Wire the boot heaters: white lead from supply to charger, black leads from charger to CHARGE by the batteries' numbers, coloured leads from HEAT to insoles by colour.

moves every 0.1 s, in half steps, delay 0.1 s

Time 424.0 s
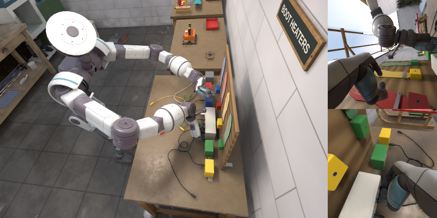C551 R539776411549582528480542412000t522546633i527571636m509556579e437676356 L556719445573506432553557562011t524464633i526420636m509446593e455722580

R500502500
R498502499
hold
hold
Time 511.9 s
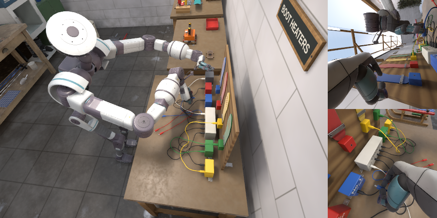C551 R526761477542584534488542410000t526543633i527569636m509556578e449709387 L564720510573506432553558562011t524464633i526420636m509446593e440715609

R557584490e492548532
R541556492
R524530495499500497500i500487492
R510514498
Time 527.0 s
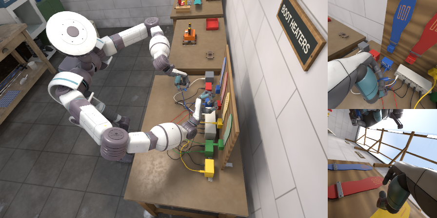C551 R555703425595484527471427561011t524536634i526580635m509555593e426677343 L512729473522579443433470432000t525458633i527433636m509444578e456674596

L559502524487426510500e528510447
L561510525489432510500e526516452
L565510522491446509500e521544459
L561518521494456508500e515598461
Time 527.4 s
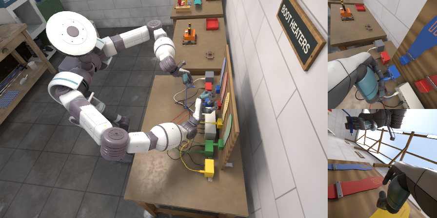C551 R555703425595484526471427561011t524536634i526580635m509555593e426677343 L525729478543576452474459412000t525458633i527433635m509444578e461676587

L564524524495464506500e509620460
L582540528499476508500e506584463
L596558530501488512500e508540468
L594564520503496508500e510520467
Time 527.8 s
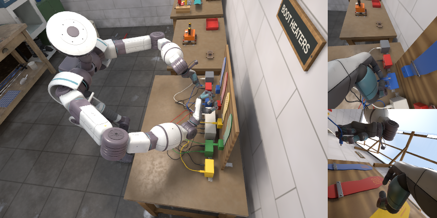C551 R555703425595484526471427561011t524536634i526580635m509555593e426677343 L540735484547578460496456410000t525458633i527433635m509444578e463695579

L578566513504498506500e508522468
L554548502e505518474
L532532501e503510484
L512518499e502504495
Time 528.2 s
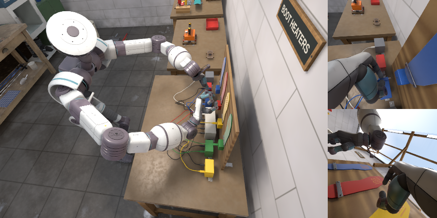C551 R555703425595484527471426561011t524536634i526580635m509555593e426676343 L554747486544581462500457410000t525458633i527433635m509444578e465698573

hold
Lt501491496i501508496
Lt501494497i501505498
hold
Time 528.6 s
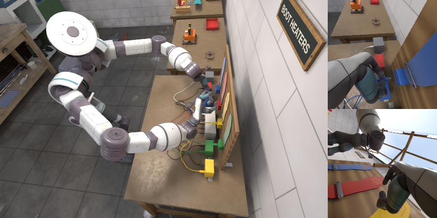C551 R555703425595484527471427561011t524536634i526580635m509555593e426677343 L555748486545581462499457409000t525458633i527433636m509444578e466699572

L503500499499502502500
L510498498500506509500
L516496498502508514500
L516498498501506512500
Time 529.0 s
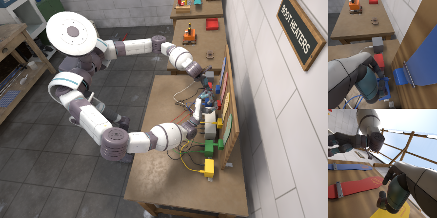C551 R555703425595484527471427561011t524536634i526580635m509555593e426677343 L556748486541582461499457410000t525458633i528432636m509444578e466699571

L516500498
L514500498i501506497
L514498498i501505497
L512498499
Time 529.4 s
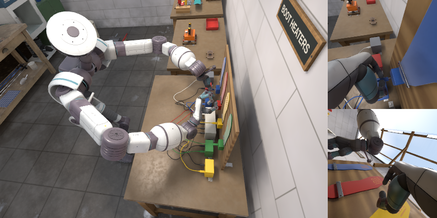C551 R555703425595484527471427561011t524536634i526580635m509555593e426677343 L559748485537584460498458409000t525458633i527432636m509444578e467698568

L512498499
hold
L504500500t501493497i501507497
Lt502492497i502508496
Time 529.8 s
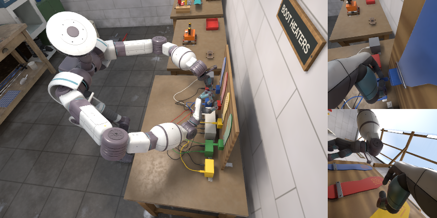C551 R555703425595484527471427561011t524536634i526580635m509555593e426677343 L561747485537584460498458409000t525458633i527432636m509444578e468698567

Lt502491496i502509495
L504500500t503487494i503513492m500500501
L507500499t504478488i504521486m500500502
L512500499t504474485i503526481m500500501
